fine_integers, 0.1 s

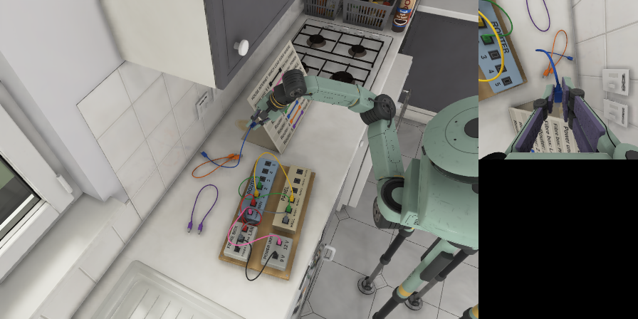R 758 -143 244, 54 5 -84, 82 -26 51, 12. Base. Camera 452 710 1197, 25 -56 -79, -94 -34 -6
75761,-14324,24353,21721,16913,6909,1194,0,0,0

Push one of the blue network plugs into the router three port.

72868,-14122,28553,21828,15922,8862,19,3,23,0
